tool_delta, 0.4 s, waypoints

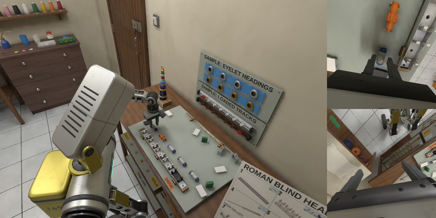R 3 547 68, 0 100 0, -11 0 99, 110. L -71 805 817, 0 100 0, -85 0 -53, 32. Base. Camera 862, -1 64 77, 100 1 0

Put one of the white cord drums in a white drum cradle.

R500500500 L500500517499500500500 B500500500
